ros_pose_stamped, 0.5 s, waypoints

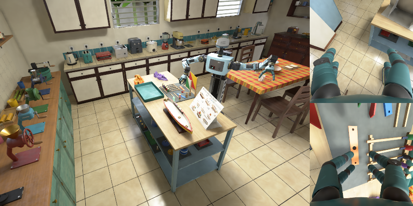R 419 -325 89, 33 -9 -94, 82 -46 34, 33, tips 19 -24 131, 19 24 131, -19 24 131, -19 -24 131. L 232 614 395, 62 10 -78, 8 -99 -7, 112, tips 19 66 131, 19 -66 131, -19 -66 131, -19 66 131. Base. Camera 2212 782 1202, -60 -56 -57, -66 75 -2
right_pose: {position: {x: 0.4191, y: -0.3250, z: 0.0886}, orientation: {x: 0.846, y: 0.503, z: 0.123, w: 0.126}}
right_gripper: {position: 0.0325}
right_thumb: {thumb_x: 0.0186, thumb_y: -0.0244, thumb_z: 0.1309}
right_index: {index_x: 0.0186, index_y: 0.0244, index_z: 0.1314}
right_middle: {middle_x: -0.0186, middle_y: 0.0245, middle_z: 0.1310}
right_ring: {ring_x: -0.0186, ring_y: -0.0244, ring_z: 0.1311}
left_pose: {position: {x: 0.2317, y: 0.6136, z: 0.3950}, orientation: {x: -0.943, y: -0.023, z: -0.329, w: 0.047}}
left_gripper: {position: 0.1117}
left_thumb: {thumb_x: 0.0186, thumb_y: 0.0661, thumb_z: 0.1310}
left_index: {index_x: 0.0186, index_y: -0.0662, index_z: 0.1310}
left_middle: {middle_x: -0.0186, middle_y: -0.0662, middle_z: 0.1310}
left_ring: {ring_x: -0.0186, ring_y: 0.0662, ring_z: 0.1310}
base: {forward: 0.0000, left: 0.0000, turn_left: 0.000}

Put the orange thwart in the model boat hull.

right_pose: {position: {x: 0.4196, y: -0.3250, z: 0.0384}, orientation: {x: 0.860, y: 0.510, z: 0.001, w: -0.001}}
right_gripper: {position: 0.0324}
right_thumb: {thumb_x: 0.0186, thumb_y: -0.0247, thumb_z: 0.1312}
right_index: {index_x: 0.0186, index_y: 0.0249, index_z: 0.1315}
right_middle: {middle_x: -0.0186, middle_y: 0.0249, middle_z: 0.1315}
right_ring: {ring_x: -0.0186, ring_y: -0.0249, ring_z: 0.1315}
left_pose: {position: {x: 0.2321, y: 0.6136, z: 0.3949}, orientation: {x: -0.943, y: -0.023, z: -0.329, w: 0.047}}
